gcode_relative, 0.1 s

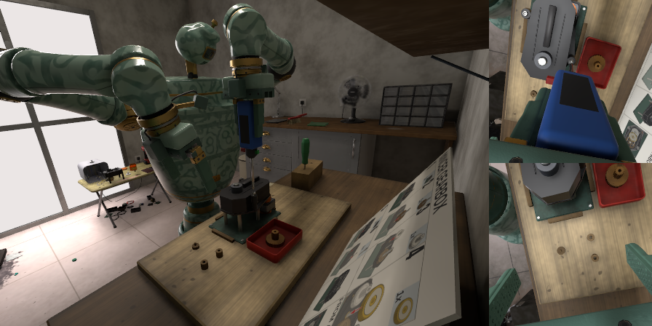R 476 -229 221, -8 33 -94, 98 20 -1, 110. L 488 -75 298, -1 0 -100, 98 21 -1, 42. Base. Camera 893 -402 390, -76 57 -31, 62 79 -6

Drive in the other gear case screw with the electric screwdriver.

T2 G91 G1 X-0.1 Y0.2 Z-4.5 A0.0 B0.0 C0.0 S31.9
